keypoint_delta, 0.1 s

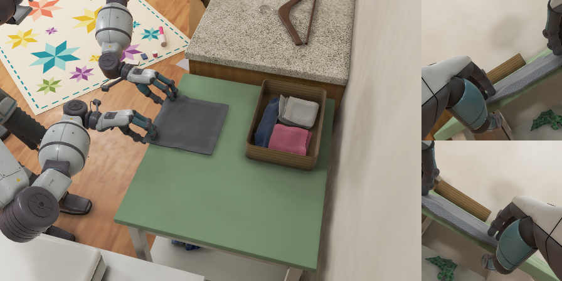R -228 1080 947, 70 70 -16, 68 -72 -16, 41, tips 22 27 153, 30 89 154, 6 89 155. L -173 1080 1134, 66 70 -26, -66 71 25, 41, tips 22 -27 153, 30 -89 154, 6 -88 154. Camera 1079, 0 76 65, 100 1 0

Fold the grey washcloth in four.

R504496498501497501493508502t500503500i500497500m500495500 L504496498501497500493508503t500497500i500503500m500505500
